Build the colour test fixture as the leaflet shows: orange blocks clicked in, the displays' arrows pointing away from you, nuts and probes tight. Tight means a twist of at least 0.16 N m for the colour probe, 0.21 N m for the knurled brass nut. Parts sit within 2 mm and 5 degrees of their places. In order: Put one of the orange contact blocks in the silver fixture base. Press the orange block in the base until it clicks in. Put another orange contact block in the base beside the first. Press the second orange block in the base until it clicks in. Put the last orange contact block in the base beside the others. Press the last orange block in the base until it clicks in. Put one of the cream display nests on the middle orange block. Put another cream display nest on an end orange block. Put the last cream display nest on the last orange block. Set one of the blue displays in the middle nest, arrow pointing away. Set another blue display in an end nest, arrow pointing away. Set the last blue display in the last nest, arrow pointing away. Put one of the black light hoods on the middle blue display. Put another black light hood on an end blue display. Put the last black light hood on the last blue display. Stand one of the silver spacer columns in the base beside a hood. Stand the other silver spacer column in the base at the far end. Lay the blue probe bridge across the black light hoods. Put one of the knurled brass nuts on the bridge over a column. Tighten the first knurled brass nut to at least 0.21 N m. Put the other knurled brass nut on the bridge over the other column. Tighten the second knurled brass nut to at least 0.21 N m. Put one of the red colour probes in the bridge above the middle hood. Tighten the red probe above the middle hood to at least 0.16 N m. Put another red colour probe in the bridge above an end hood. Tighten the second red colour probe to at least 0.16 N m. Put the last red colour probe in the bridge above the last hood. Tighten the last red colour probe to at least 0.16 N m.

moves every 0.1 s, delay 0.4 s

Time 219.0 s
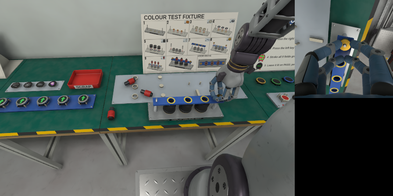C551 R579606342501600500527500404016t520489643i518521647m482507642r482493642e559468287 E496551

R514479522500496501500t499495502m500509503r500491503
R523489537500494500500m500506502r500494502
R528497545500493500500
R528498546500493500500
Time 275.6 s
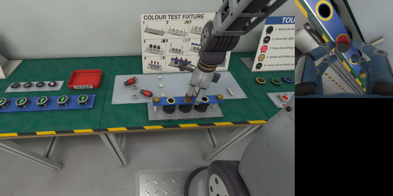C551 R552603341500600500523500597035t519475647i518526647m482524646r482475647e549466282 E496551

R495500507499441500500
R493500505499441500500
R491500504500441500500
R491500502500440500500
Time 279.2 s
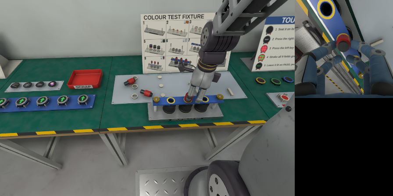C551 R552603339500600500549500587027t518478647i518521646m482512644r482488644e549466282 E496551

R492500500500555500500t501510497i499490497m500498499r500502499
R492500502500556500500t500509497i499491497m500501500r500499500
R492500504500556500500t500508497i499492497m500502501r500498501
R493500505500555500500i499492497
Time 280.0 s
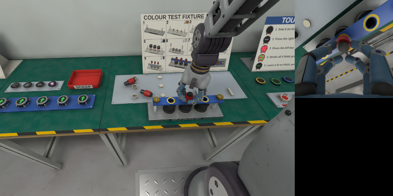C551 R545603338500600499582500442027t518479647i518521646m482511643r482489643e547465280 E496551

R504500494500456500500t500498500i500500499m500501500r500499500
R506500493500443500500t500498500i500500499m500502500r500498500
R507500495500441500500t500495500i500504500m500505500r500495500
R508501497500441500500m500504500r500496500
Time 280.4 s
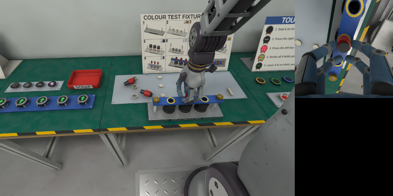C551 R544603340500600500538500407029t518478647i518523647m482510644r482490643e546466282 E496551

R509500498500440500500t500499500i500503500m500504500r500496500
R509500500500440499500i500500501m500507502r500493502
R509500502500441499500i500499500m500508503r500492503
R508500505499441500500m500508503r500492503
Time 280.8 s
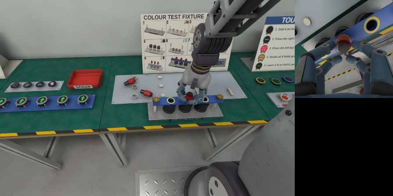C551 R546603338500600500594500466035t518474647i518525646m482513643r482487643e547465280 E496551

R506500506499441500500t500501500
R505500507500441500500m500503501r500497501
R504500508500440500500m500502500
R502500509500440500500
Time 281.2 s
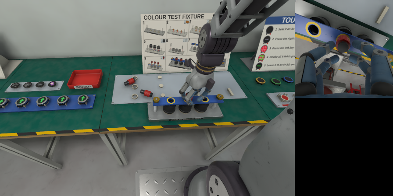C551 R551603338500600500579500562036t518474647i518526647m482522646r482478646e549465281 E496551

R499500509500441500500r500499500
R497500509500441500500
R496500508499441499500
R494500506499441499500
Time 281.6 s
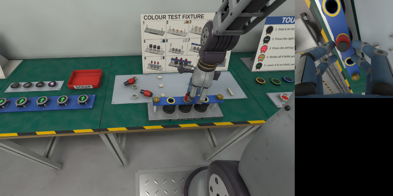C551 R552604341500600500512500599035t518475647i518525647m482524647r482476646e549466283 E496551

R493500505500441500500
R492500504500441501500
R491500502500441500500
R491500500500440500500
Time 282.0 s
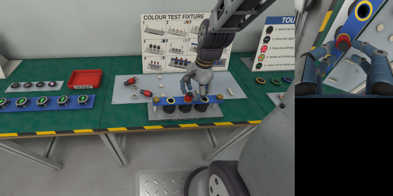C551 R551603345501600499430501572035t518475647i518525647m482525646r482475646e549467285 E496551

R492500497500440500500
R492500496499441500500
R493500494499441500500t500504499i500497500m500498500r500503500
R495500493500441500500t500506499i500495500m500496500r500505500
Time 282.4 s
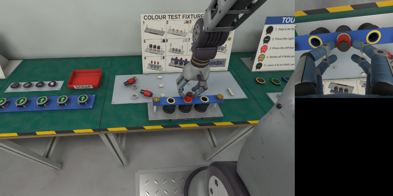C551 R547603346501600500400501491035t518475647i518525647m482525646r482475646e548467286 E496551

R496500493500450500500m500496500
R498500496500473500500t500501500i500499500m500496500r500504500
Rt500503499i500495498m500497499r500503499
Rt500506498i500490497m500493498r500507497
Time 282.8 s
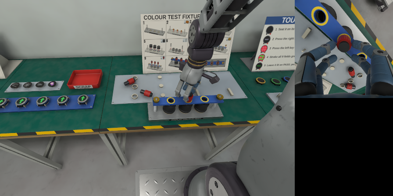C551 R544604344501600499445500416032t518477647i518524647m482524646r482476646e546467286 E496551

R500500500500500500500t500505498i500492497m500496498r500505498
Rt500504499i500495499m500499500r500502500
R501500502500509500500m500501500
R502500505500530500500
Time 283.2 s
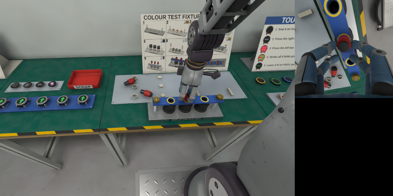C551 R544604343501600500477500403029t518478646i518523647m482520646r482481646e546466284 E496551

R503500507500548500500i500494498
R505500506500554500500i500493498m500499500r500500499
R507500505500555500500t500505499i500492498m500498500r500502499
R508500504501555500500t500506498i500491497m500497499r500503498
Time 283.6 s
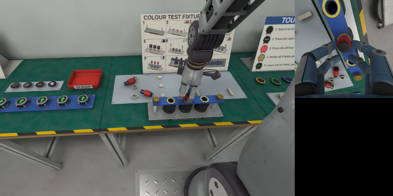C551 R544604344501600500458500409028t518479646i518523647m482517645r482484645e546467285 E496551

R508500503501556500500t500507498i500490497m500496499r500504499
R508500501500556500500t500507497i500488496m500495498r500504498
R508500500500555500500t500508497i500487496m500495498r500504499
R508500498500555500500r500503499
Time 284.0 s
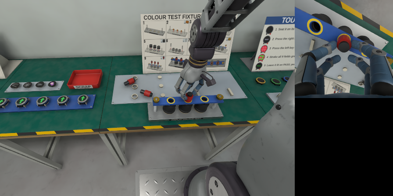C551 R546604346500600499409500459028t518479646i518522646m482516645r482485645e547467286 E496551

R507500496500555500500
R506500495500555500500
R505500494501555500500
R503500493501556500500i500490497m500502501r500499501
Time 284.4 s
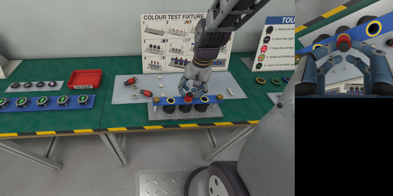C551 R550604346500600499408501540027t518479646i518522646m482511643r482489643e548467286 E496551

R502500492500556500500t501509497i500489496m500500501r500501500
R500500492500555500500
R498500493500555500500r500501499
R496500493500556500500t500509497m500499499
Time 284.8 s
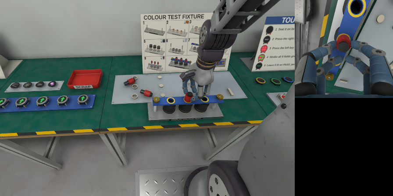C551 R552604343500600500468500595027t518479646i518521646m482510642r482490643e549467285 E496551

R495500494500556500500
R494500495501555500500
R493500497501555500500
R492500498500556500500
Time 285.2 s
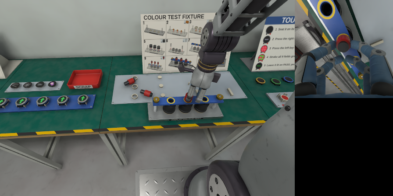C551 R552604339500600499558500582027t519478646i518521646m482510643r482491642e549466282 E496551

R491500500500556500500
R491500502500555500500
R492500503500555500500
R493500505500555500500
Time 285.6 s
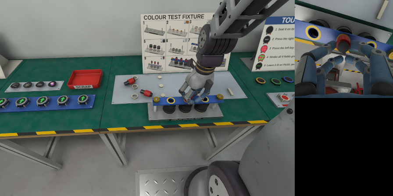C551 R549604337500600500597500523027t518478646i518520646m482510642r482491642e548465280 E496551

R494500506500555499500t500506498i500494498
R495500507500553499500t500501500i500499500
R497500505501535500500t500499500i500501500
R501500499500492500500m500501500r500499500
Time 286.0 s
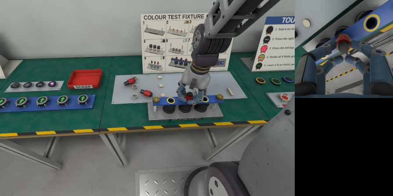C551 R545604338500600500582500443027t518478646i518521646m482510642r482491642e547465281 E496551

R504500495500457500500t500499500m500502500r500498500
R506500494500444500500t500499500i500501500
R507499495500442500500t500497500i500502500m500503500r500497500
R508500496499442500500
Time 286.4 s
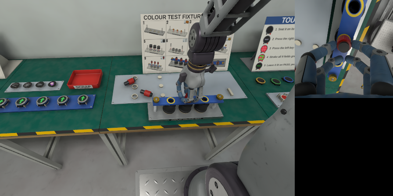C551 R544604340500600500537500407030t518477646i518523646m482510642r482491642e546466282 E496551

R509500498499442500500i500501500m500506502r500494502
R509500500500442500500t501500500m500509503r500490503
R508500502500442500500t500501500m500510503r500490503
R507500504500442500500m500508502r500492502
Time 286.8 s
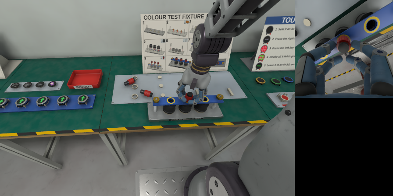C551 R546604338500600500594500465033t518475646i518524646m482512642r482489642e547465281 E496551

R507500506500442500500r500495501
R506500507500442500500m500503501r500497501
R504500508500442500500r500498501
R502500508500442500500
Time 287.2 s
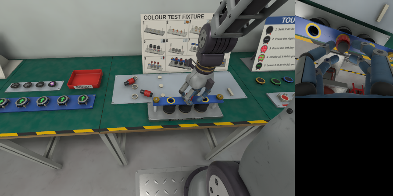C551 R550604338500600500587500549034t519475646i518525646m482521645r482479645e548465280 E496551

R500500508500442499500
R498500509500442499500
R496500508499442500500i500501500
R495500507499442500500
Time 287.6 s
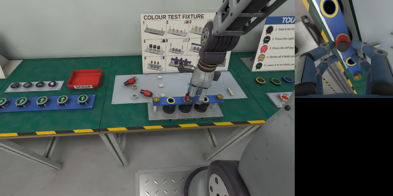C551 R552604341500600500507500600034t518475646i518525646m482525646r482475646e549466283 E496551

R493500506500442500500t500502500i500498500m500498500r500503500
R492500504500442500500t500504500i500496500m500495500r500505500
R493500502500451500500t500504500
R496500501500474500500t500501500i500496500m500496500r500504500
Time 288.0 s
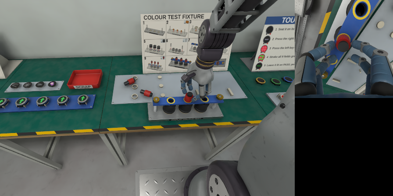C551 R551604345500600499428501569034t518475646i518525646m482525646r482475647e549467286 E496551

Rt500502499i500497499m500498499r500503499
R500500500500499500500t500505499i500492498m500494498r500507498
Rt500509497i500488496m500489496r500511496
Rt500509497i500488496
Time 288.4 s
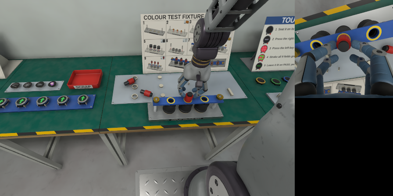C551 R548604346501600500401501510029t518477647i518523646m482520646r482480647e548467287 E496551

R502500500500508500500t500512496i500483494m500488496r500511496
R505500499500528500500t500517493i500476490m500486493r500514493
R507500498500544500500
R507500496500550500500t500519493i500472489m500488495r500512495
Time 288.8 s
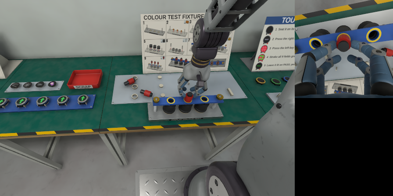C551 R548604346501600500400501509027t518479646i518521646m482513644r482488644e548467287 E496551

R506500495500550500500
R505500495500550500500
R504500494500551500500
R502500493501551500500
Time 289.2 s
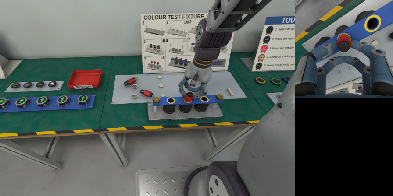C551 R551604345500600499421501561026t518480646i518521646m482506641r482494641e549467286 E496551

R501500493501549500500
R500500493500546500500
R498500494500544500500
R497500495500543500500
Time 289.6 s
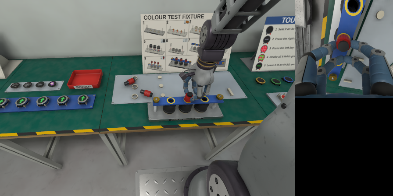C551 R552604343500600499475501597025t518479646i518520646m482506642r482494642e549467285 E496551

R497500495500542500500
R496500496500542500500
R495500497500543500500
R494500497500543500500
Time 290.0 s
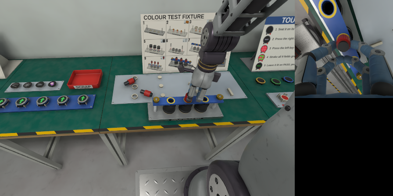C551 R552604340500600500542500591025t518479646i518520646m482506642r482494642e549466282 E496551

R494500498501543500500
R493500500501543500500
R493500503500543500500
R494500502500543500500
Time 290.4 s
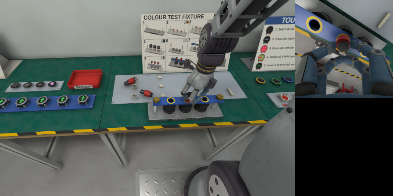C551 R550604337500600499591500541026t517479646i518520646m482506642r482494642e548465281 E496551

R495500500500537500500i499474489r500512494
R497500498500521500500
Ri499474488
Ri499474488
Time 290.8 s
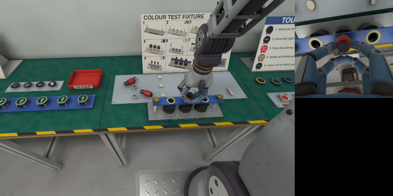C551 R547604338500600500599500487025t517479647i518520646m482506642r482494642e548465280 E496551

Ri499474488
Rt501512496i499484494m500493497r500507497
Rt500502499i500497499m500499499r500501499
R499499498t500499500i500501500m500501500r500499500
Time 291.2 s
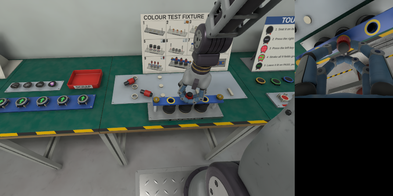C551 R546604338500600500592500462026t517479647i518520646m482506642r482494642e547465280 E496551

hold
R500498500t500499500m500501500r500499500
Ri500500499
R500497500t500496500i500503500m500503500r500497500
R500494500t501494499i500507499m500512502r500488502
R500488500500499500500t501498499i500502500m500510502r500490502
R498479501499497500500t501497500i500504500m500513503r500486503
